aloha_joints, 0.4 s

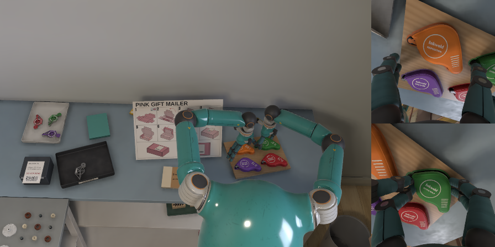R joints 99 40 -75 82 -96 86 -84, 549 -75 31, 2 -4 -100, 84 -54 4, 65, tips 0 -42 145, 12 38 147, -12 42 147. L joints 105 42 -85 95 -86 77 22, 471 35 33, -7 -3 -100, 61 -79 -2, 126, tips 0 85 141, 12 -74 147, -12 -74 147. Torso joints 423. Base. Camera -659 213 1652, 61 6 -79, 14 -99 3
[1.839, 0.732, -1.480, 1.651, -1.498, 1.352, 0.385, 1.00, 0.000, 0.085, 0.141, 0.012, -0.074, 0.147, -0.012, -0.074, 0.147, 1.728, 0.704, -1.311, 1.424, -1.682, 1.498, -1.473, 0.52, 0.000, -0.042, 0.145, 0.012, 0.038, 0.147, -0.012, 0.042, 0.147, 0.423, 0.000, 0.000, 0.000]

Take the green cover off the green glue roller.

[1.834, 0.672, -1.512, 1.563, -1.466, 1.412, 0.353, 1.00, 0.000, 0.061, 0.151, 0.012, -0.074, 0.147, -0.012, -0.073, 0.147, 1.749, 0.705, -1.313, 1.428, -1.690, 1.516, -1.464, 0.40, 0.000, -0.016, 0.140, 0.012, 0.018, 0.143, -0.012, 0.021, 0.143, 0.422, 0.000, 0.000, 0.000]
